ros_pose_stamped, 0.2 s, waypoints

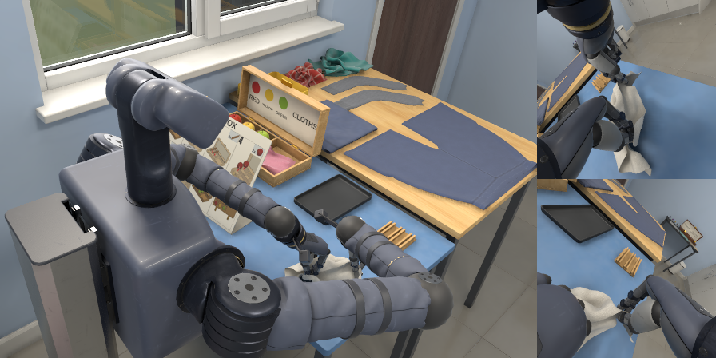R 596 -49 75, 0 0 -100, 99 17 0, 0, tips 14 35 125, 24 48 125, 6 49 126, -10 43 56, -22 42 51. L 499 20 47, 0 0 -100, -97 26 0, 0, tips 15 -37 125, 24 -47 125, 7 -47 125, -10 -43 56, -22 -42 51. Base. Camera -243 -606 1061, 53 60 -60, 78 -63 7
right_pose: {position: {x: 0.5960, y: -0.0487, z: 0.0752}, orientation: {x: 0.646, y: 0.764, z: 0.000, w: 0.000}}
right_gripper: {position: 0.0000}
right_thumb: {thumb_x: 0.0139, thumb_y: 0.0353, thumb_z: 0.1246}
right_index: {index_x: 0.0236, index_y: 0.0476, index_z: 0.1248}
right_middle: {middle_x: 0.0062, middle_y: 0.0486, middle_z: 0.1257}
right_ring: {ring_x: -0.0100, ring_y: 0.0425, ring_z: 0.0560}
right_little: {little_x: -0.0217, little_y: 0.0415, little_z: 0.0508}
left_pose: {position: {x: 0.4986, y: 0.0196, z: 0.0469}, orientation: {x: 0.607, y: -0.794, z: -0.002, w: 0.001}}
left_gripper: {position: 0.0000}
left_thumb: {thumb_x: 0.0149, thumb_y: -0.0371, thumb_z: 0.1254}
left_index: {index_x: 0.0237, index_y: -0.0466, index_z: 0.1245}
left_middle: {middle_x: 0.0065, middle_y: -0.0468, middle_z: 0.1253}
left_ring: {ring_x: -0.0101, ring_y: -0.0434, ring_z: 0.0557}
left_little: {little_x: -0.0219, little_y: -0.0417, little_z: 0.0510}
base: {forward: 0.0000, left: 0.0000, turn_left: 0.000}

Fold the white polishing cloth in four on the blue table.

right_pose: {position: {x: 0.5903, y: -0.0506, z: 0.0931}, orientation: {x: 0.608, y: 0.794, z: 0.000, w: 0.000}}
right_thumb: {thumb_x: 0.0191, thumb_y: 0.0719, thumb_z: 0.1065}
right_index: {index_x: 0.0177, index_y: 0.0306, index_z: 0.1158}
right_middle: {middle_x: 0.0043, middle_y: 0.0315, middle_z: 0.1145}
right_ring: {ring_x: -0.0101, ring_y: 0.0428, ring_z: 0.0558}
right_little: {little_x: -0.0212, little_y: 0.0413, little_z: 0.0510}
left_pose: {position: {x: 0.4974, y: 0.0225, z: 0.0568}, orientation: {x: 0.572, y: -0.820, z: 0.000, w: -0.002}}
left_thumb: {thumb_x: 0.0199, thumb_y: -0.0758, thumb_z: 0.1055}
left_index: {index_x: 0.0170, index_y: -0.0303, index_z: 0.1167}
left_middle: {middle_x: 0.0033, middle_y: -0.0297, middle_z: 0.1145}
left_ring: {ring_x: -0.0103, ring_y: -0.0437, ring_z: 0.0554}
left_little: {little_x: -0.0212, little_y: -0.0408, little_z: 0.0517}
